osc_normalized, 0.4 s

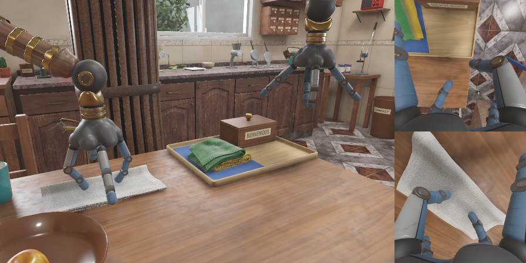R 447 -201 32, 0 0 -100, 1 100 0, 68, tips 0 -44 179, 146 0 157, 0 43 179, -146 0 158. L 565 457 213, 0 0 -100, -74 67 0, 65, tips 0 42 179, 146 0 157, 0 -42 179, -144 0 159. Base. Camera 1168 -297 389, -83 46 -30, 48 87 0

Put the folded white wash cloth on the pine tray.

[-0.004, 0.001, -0.018, 0.000, 0.000, 0.000, 0.31, 0.000, 0.000, 0.000, 0.000, 0.000, 0.000, 0.000, 0.000, 0.000, 0.000, 0.000, 0.000, 0.040, 0.160, -0.003, -0.007, -0.008, -0.068, 0.34, 0.000, 0.000, 0.000, 0.000, 0.000, 0.000, 0.000, 0.000, 0.000, 0.000, 0.000, 0.000, 0.000, 0.000, 0.000]
